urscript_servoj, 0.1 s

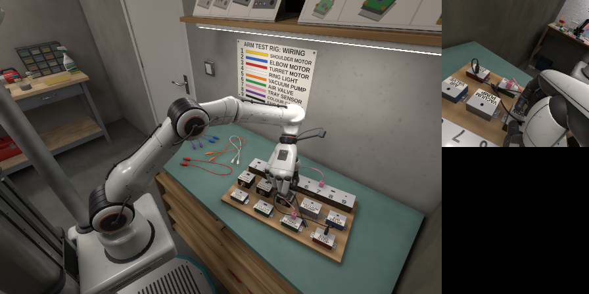R joints 4 46 66 -67 118 121, 649 -182 61, 10 -23 -97, -92 -39 0, 11, tips 24 43 155, 25 89 156, 9 62 105, -14 57 94, -30 56 85. Torso joints 504. Base. Camera 156 -547 731, 38 70 -60, 85 -52 -7
servoj([0.0766, 0.8086, 1.1536, -1.1728, 2.0678, 2.1184])
rq_move(234)
set_thumb([0.024, 0.043, 0.155])
set_index([0.025, 0.089, 0.156])
set_middle([0.009, 0.062, 0.105])
set_ring([-0.014, 0.057, 0.094])
set_little([-0.030, 0.056, 0.085])
set_torso([0.504])
set_base([0.000, 0.000, 0.0000])

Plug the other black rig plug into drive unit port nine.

servoj([0.0761, 0.8117, 1.1604, -1.1637, 2.0539, 2.1316])
rq_move(235)
set_thumb([0.024, 0.044, 0.155])
set_ring([-0.014, 0.057, 0.093])
